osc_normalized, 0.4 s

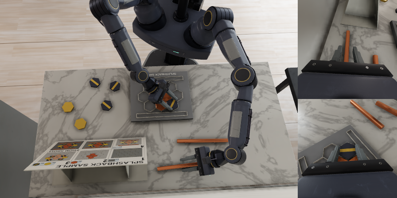R 482 155 40, 4 78 -63, 100 -5 0, 49. L 731 310 54, 40 -67 -62, -86 -52 0, 33. Base. Camera 897 208 1091, -34 -15 -93, -41 91 1

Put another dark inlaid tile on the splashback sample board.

[0.002, 0.000, 0.018, 0.000, 0.000, 0.000, -0.06, 0.000, 0.000, 0.000, 0.000, 0.000, 0.000, 0.39, 0.000, 0.000, 0.000]
